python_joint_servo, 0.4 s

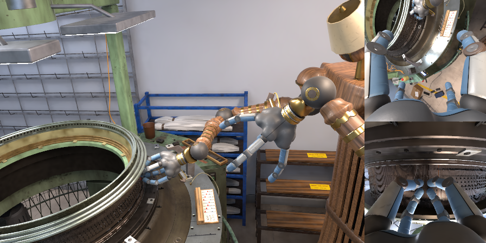R joints 36 75 -88 99 10 -76 35, 940 -158 205, 90 -17 -39, 40 65 65, 20, tips 0 -20 179, 20 0 179, 0 19 178, -19 0 179. L joints 68 92 -45 119 -75 88 -78, 602 257 509, 48 -43 -76, -70 -71 -4, 195, tips 0 110 179, 110 0 179, 0 -110 179, -110 0 179. Torso joints 541. Camera 907 1032 996, -12 -90 -41, -98 17 -7
right.servo_j([0.627, 1.303, -1.543, 1.735, 0.172, -1.328, 0.602])
right.gripper.move(0.020)
right.move_thumb(0.000, -0.020, 0.179)
right.move_index(0.020, 0.000, 0.179)
right.move_middle(0.000, 0.019, 0.178)
right.move_ring(-0.019, 0.000, 0.179)
left.servo_j([1.181, 1.611, -0.785, 2.085, -1.308, 1.539, -1.353])
left.gripper.move(0.195)
left.move_thumb(0.000, 0.110, 0.179)
left.move_index(0.110, 0.000, 0.179)
left.move_middle(0.000, -0.110, 0.179)
left.move_ring(-0.110, 0.000, 0.179)
torso.move(0.541)

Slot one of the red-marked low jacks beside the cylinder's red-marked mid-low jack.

right.servo_j([0.616, 1.297, -1.541, 1.762, 0.163, -1.365, 0.608])
right.gripper.move(0.021)
right.move_thumb(0.000, -0.021, 0.179)
right.move_middle(0.000, 0.020, 0.179)
